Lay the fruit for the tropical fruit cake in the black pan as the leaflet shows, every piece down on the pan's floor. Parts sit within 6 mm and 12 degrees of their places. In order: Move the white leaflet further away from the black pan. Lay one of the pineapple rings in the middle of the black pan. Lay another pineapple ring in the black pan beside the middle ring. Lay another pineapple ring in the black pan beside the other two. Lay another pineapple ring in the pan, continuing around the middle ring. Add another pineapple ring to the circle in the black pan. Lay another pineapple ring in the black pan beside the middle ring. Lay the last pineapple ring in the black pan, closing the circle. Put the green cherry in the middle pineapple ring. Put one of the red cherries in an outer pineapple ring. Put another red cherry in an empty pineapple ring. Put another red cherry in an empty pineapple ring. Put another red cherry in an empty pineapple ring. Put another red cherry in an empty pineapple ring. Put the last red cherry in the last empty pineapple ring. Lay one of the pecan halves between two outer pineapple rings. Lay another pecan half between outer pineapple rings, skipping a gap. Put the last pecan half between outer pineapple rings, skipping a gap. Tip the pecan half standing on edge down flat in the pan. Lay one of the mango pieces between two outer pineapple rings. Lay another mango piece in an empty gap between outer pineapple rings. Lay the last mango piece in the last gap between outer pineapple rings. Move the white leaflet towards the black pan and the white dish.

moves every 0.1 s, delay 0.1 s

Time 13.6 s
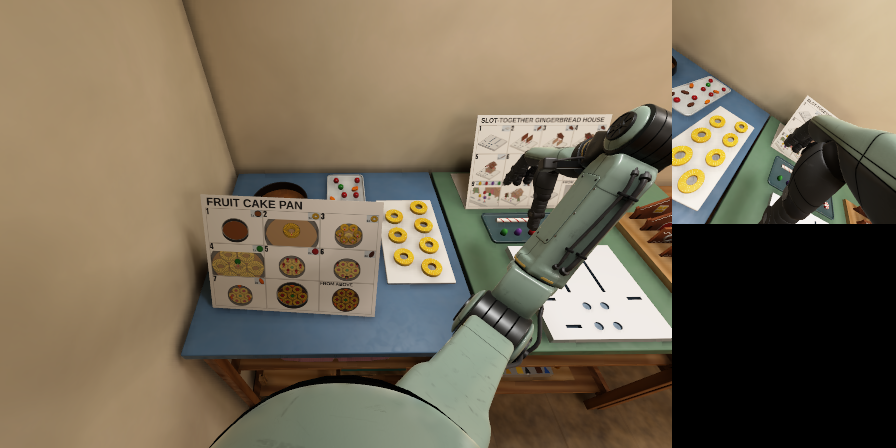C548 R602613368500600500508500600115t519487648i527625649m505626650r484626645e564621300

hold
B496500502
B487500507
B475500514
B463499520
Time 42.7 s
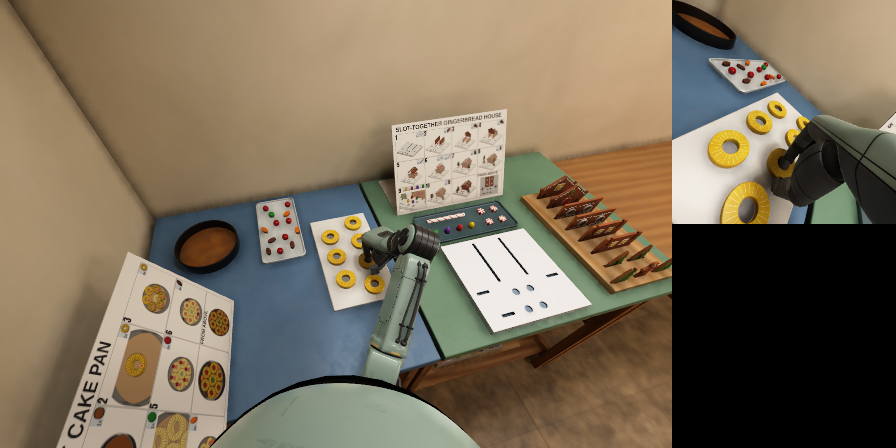C548 R528684376500600501459499591004t520540649i521575651m508552590r487548579e515661277

Rt500504498i501495498
Rt501508497i502490496m500500497r500501498
Rt501512496i502485495m500499496r500500496
Rm500500496
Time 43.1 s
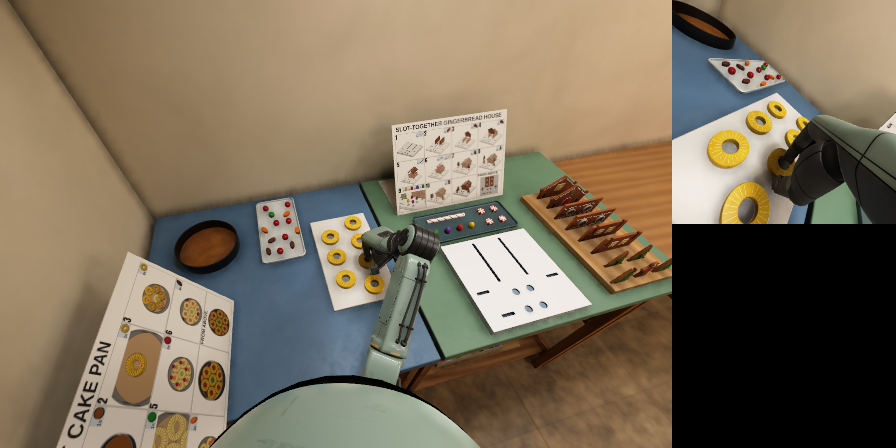C548 R528684376500600501459499591001t520543648i521574651m508552588r487549578e515661277

R500500498m500500496r500500497
R500494498m500500496r500500497
R496487500t501511496i503485495m500500496r500500497
R489481501t501512496m500500496r500501497
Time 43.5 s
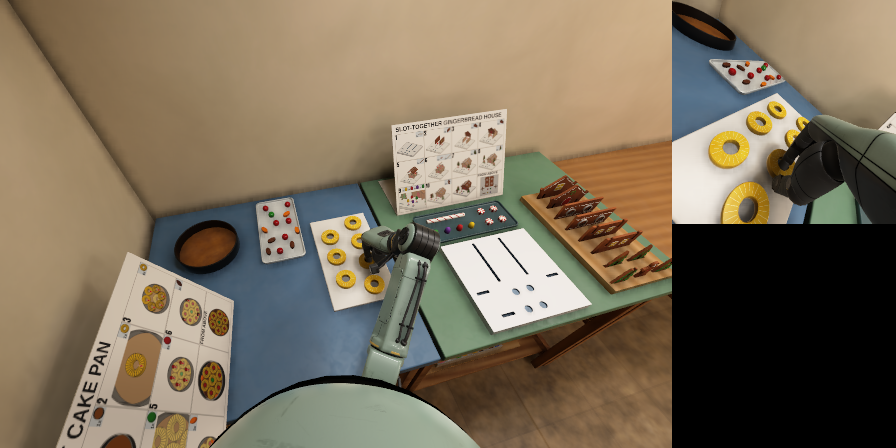C548 R528682375500600500459500591000t520543649i521573650m508552583r487548574e515661277

R477482502m500500496r500501497
R465488504
R456493506i501487496m500501497r500501497
R450495506
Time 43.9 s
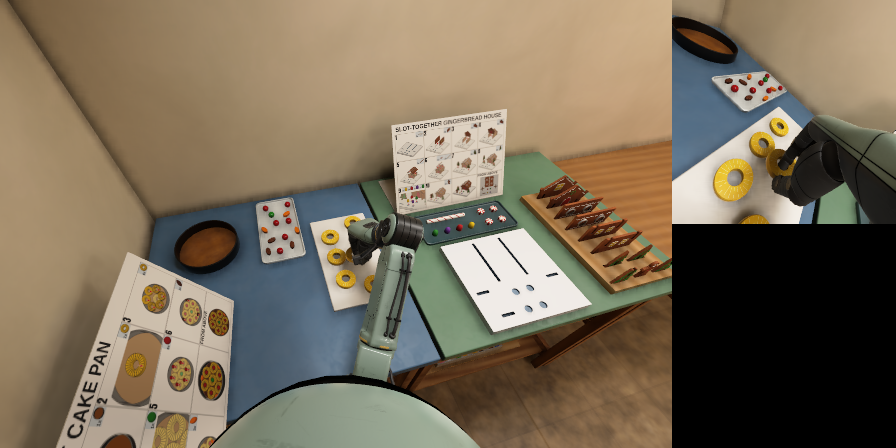C548 R516676377500600500459500591000t520543648i522572650m508552578r487549570e512660279

R447496506
R446497506m500501499r500502499
R446497506
R446497506
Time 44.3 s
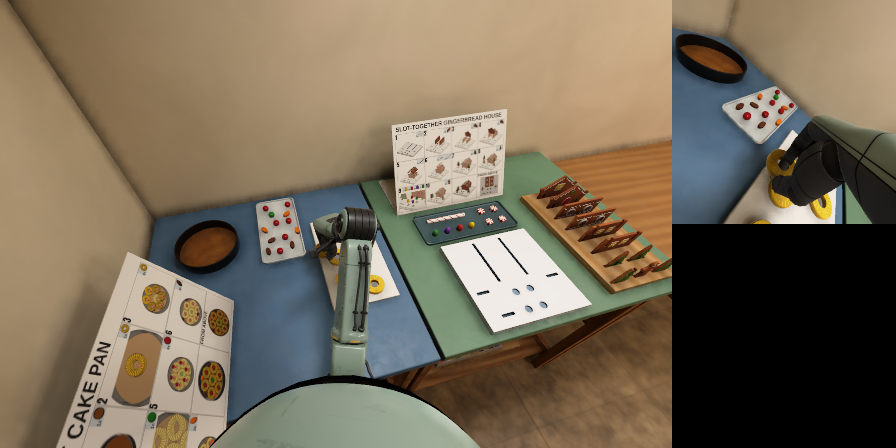C548 R492674380501600500459501591001t520543648i521572650m508554576r487551568e505660280

R445497506
R446498506
R446498506
R446497506
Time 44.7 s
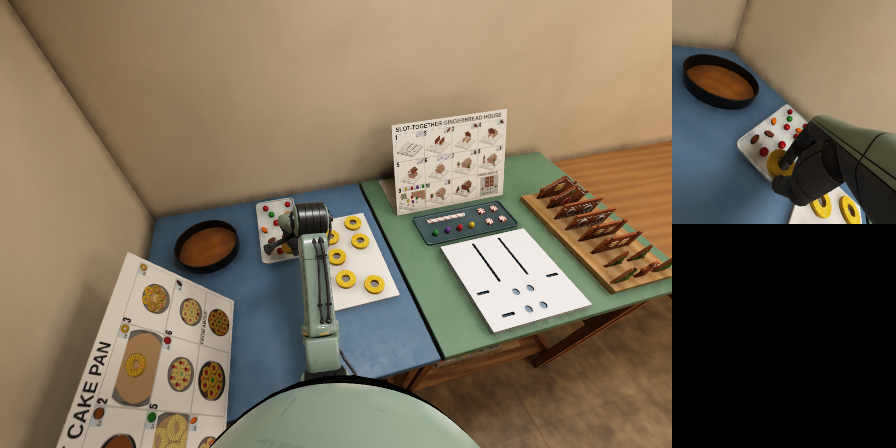C548 R471674382501600499459501591001t520543648i521572650m508554576r487552568e496659283

R446497506
R446497506
R446497506
R446497506
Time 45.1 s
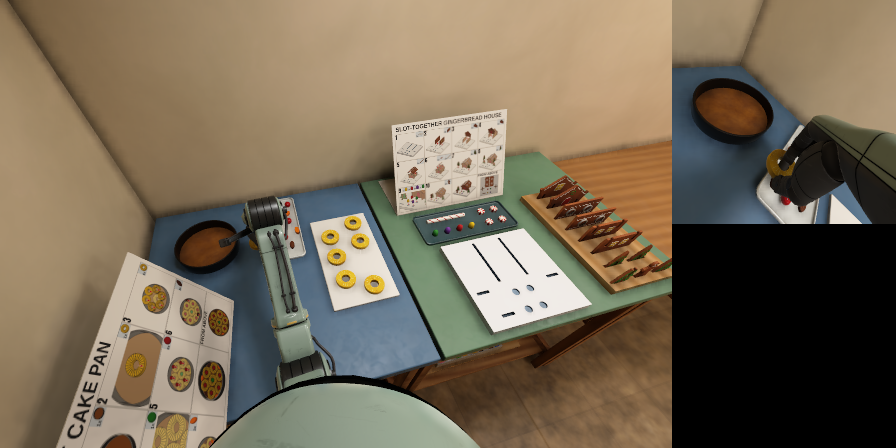C548 R443672386501600499459501591001t520543648i521572650m508554576r487552568e486656288

R446498506
R446499506
R449500506
R454501505
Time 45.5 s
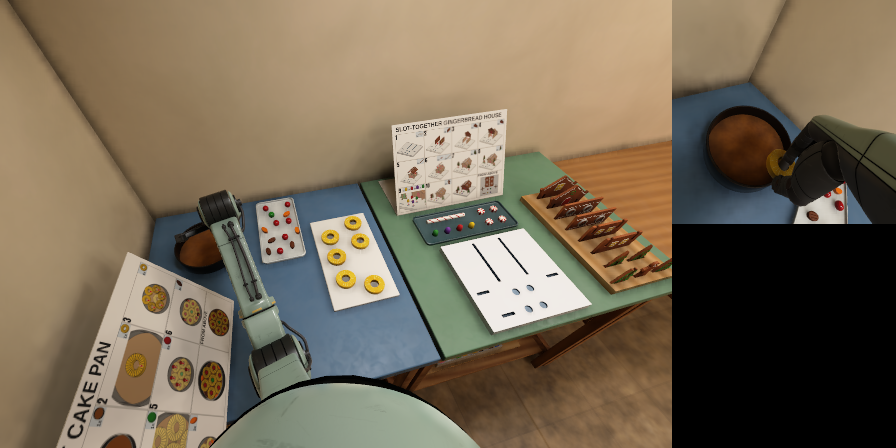C548 R419672388501600499459501591001t520543648i521572650m508554576r487552568e474650293

R464505504
R476509503
R487508502
hold
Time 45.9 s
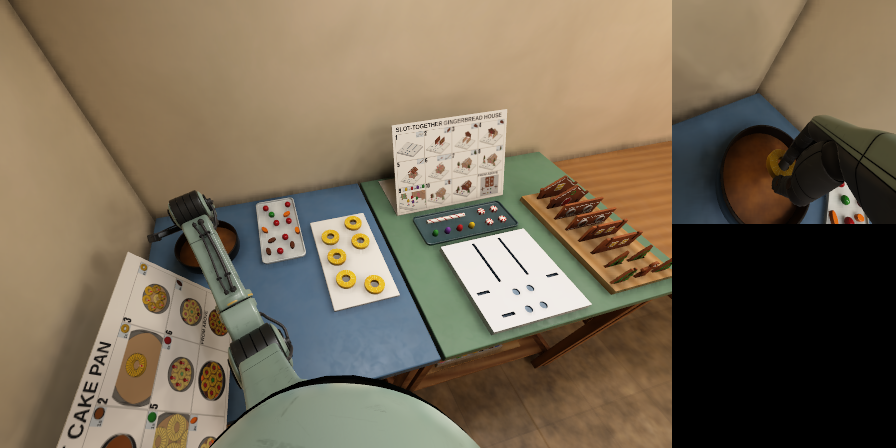C548 R405675390501600499459501591001t520543648i521572650m508554576r487552568e466645297

hold
R501500500500500501500
hold
hold
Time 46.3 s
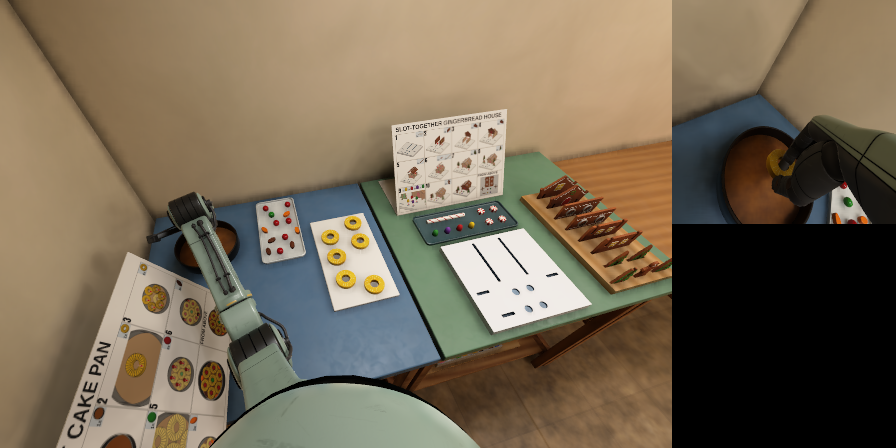C548 R404675390500600500459500591001t520543648i521572650m508554576r487552568e465644297

R500504500
R500507501
R500509500
R500509500
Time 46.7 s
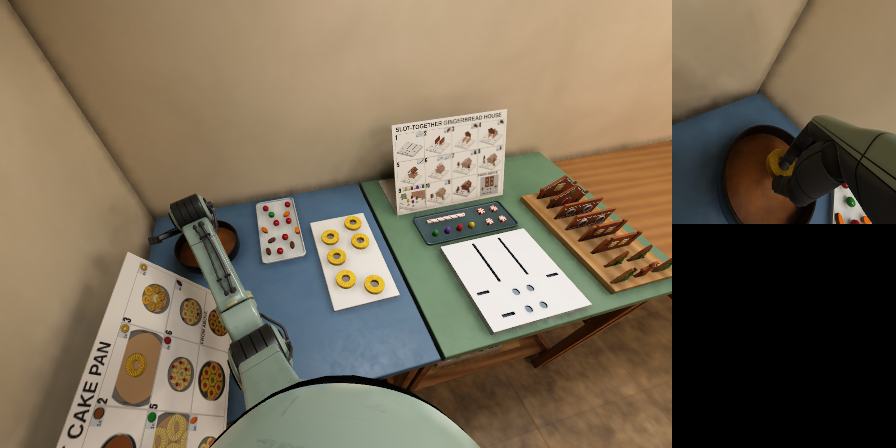C548 R404677391500600500459500591001t520543648i521572650m508554576r487552568e466645296

R500510500
R500510500
R500511500
R500511500
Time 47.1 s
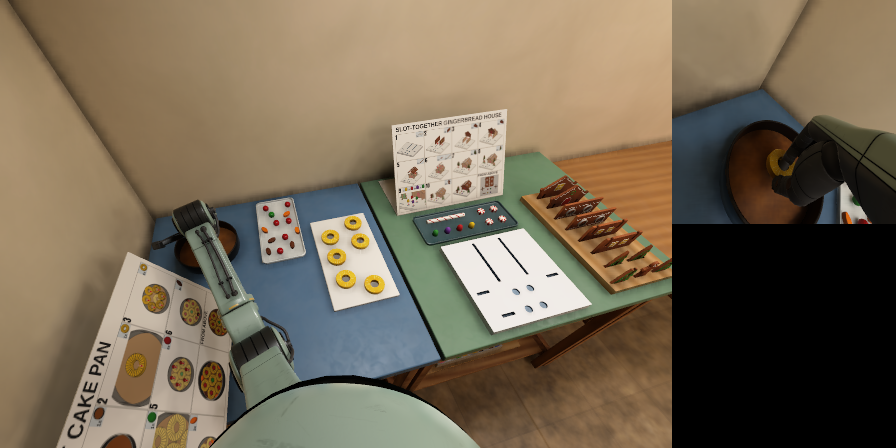C548 R404682391500600500459500591001t520543648i521572650m508554576r487552568e466646295

R500509500
R500507500
hold
hold
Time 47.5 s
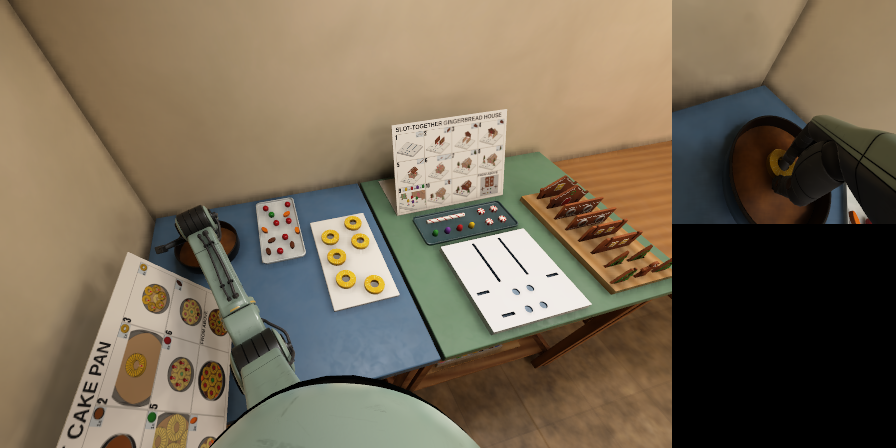C548 R404685391500600500459500591001t520543648i521572650m508554576r487552568e467646295

hold
Rt501509497i501490497
Rt500503499i500497499
Rt500499500i500501500
hold
Ri500501500
Rt500499500
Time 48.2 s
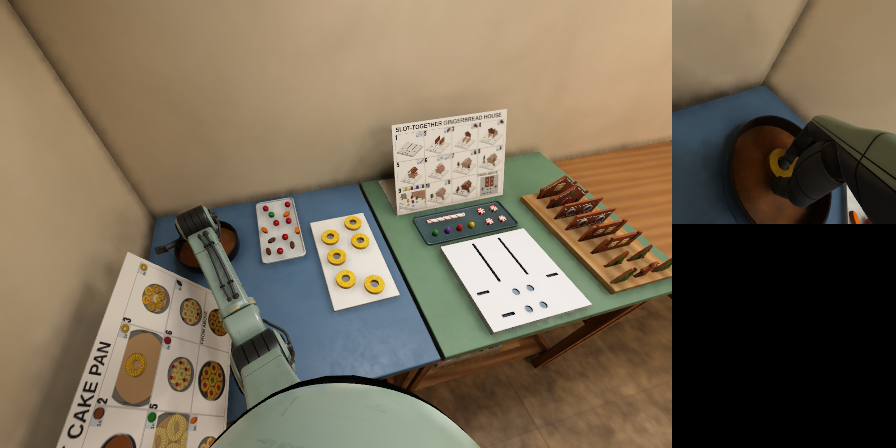C548 R404685391500600500459500591004t520541649i521574651m508554576r487552568e467646295

Rt500497500i499503500
Rt500496500i499504500
hold
Rt500499500
R500499500
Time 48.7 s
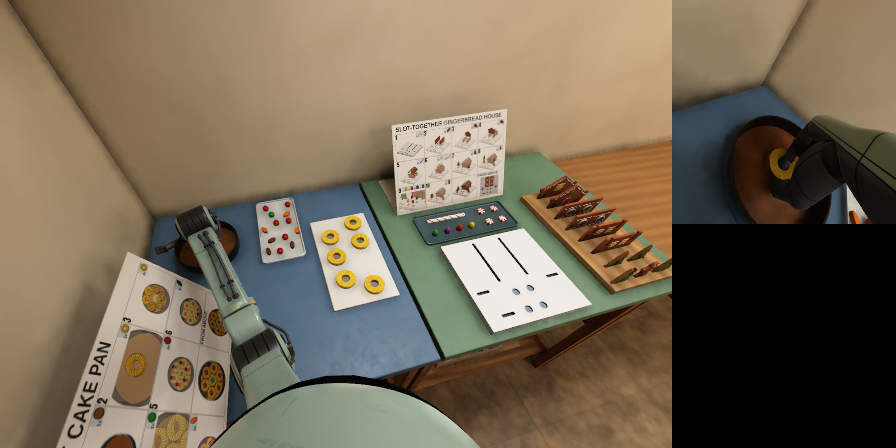C548 R404685391500600500459500591010t519537649i520578650m508554576r487552568e467646295

R500494500i500501499
R501487500i500499500m500500502r500499503
R506481498500501501500t500499500i500498500m500498508r500497507
R512477497500503501500m500499505r500497508
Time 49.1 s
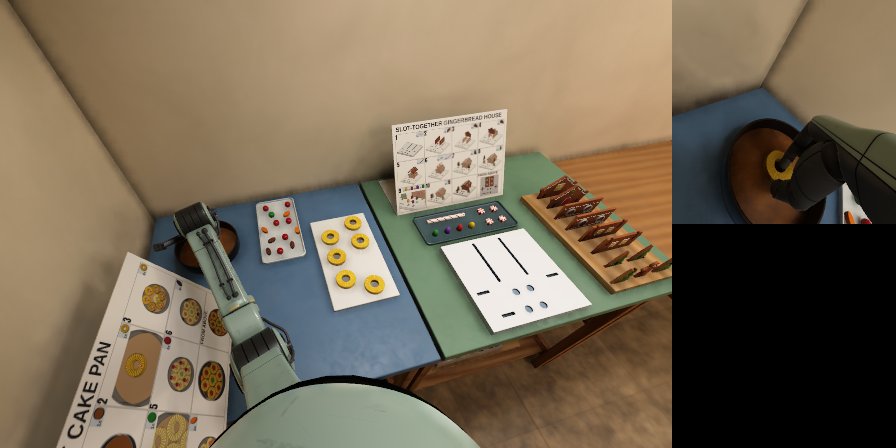C548 R405681390500600500459500591009t519537649i520578650m508554577r487551570e467646295

R522475494499504501500m500497506r500498507
R532475492498504502500m500498505r500499505
R539476490498505502500r500500503
R543477488499505501500m500500503
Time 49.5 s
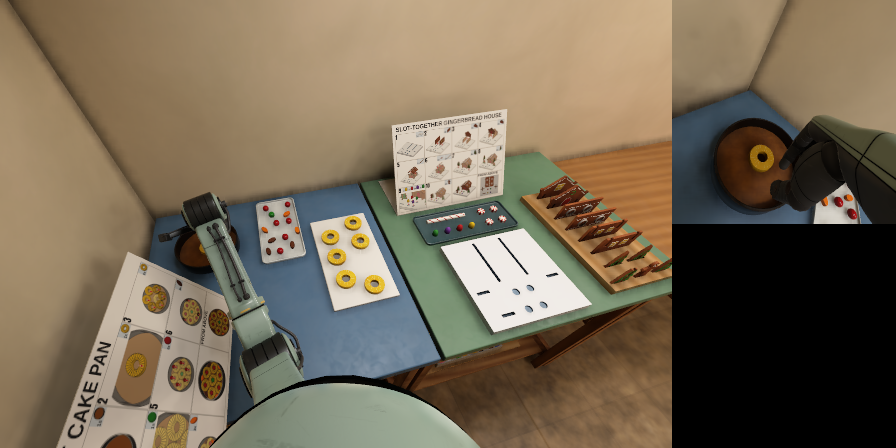C548 R415671387496600499464499593008t519536649i521577650m508550586r487548578e471648294

R545478488499504501500m500501502r500500501
R547480488498505502500
R548482487498505502500m500501502
R548485487498505501500m500501502
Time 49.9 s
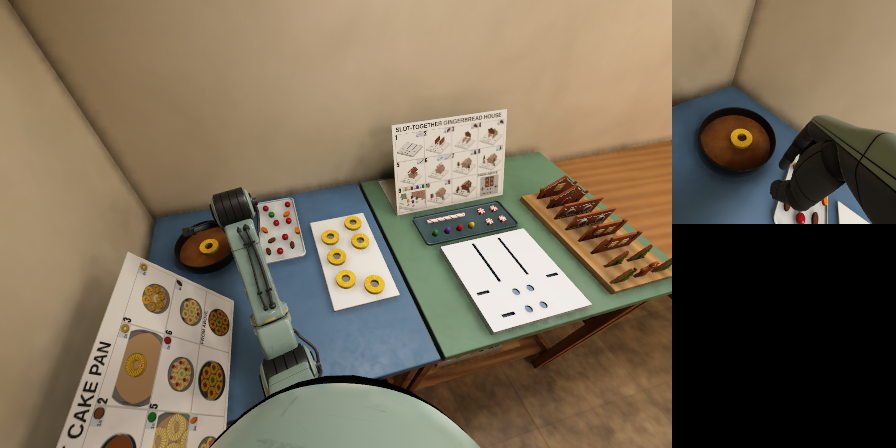C548 R435661382493600499472499596008t519536649i521576650m508551588r487548580e479653290

R549488487498505501500
R550490487498505502500
R550494487498506502500
R551496487499506502500
